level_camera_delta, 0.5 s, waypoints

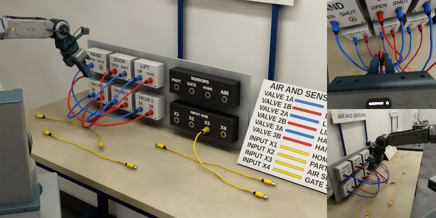R -299 628 1996, 38 86 35, 68 -1 -73, 14. Base. Camera 847, 0 36 93, 100 1 0

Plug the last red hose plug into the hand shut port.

R493508584501486501487 B500500500
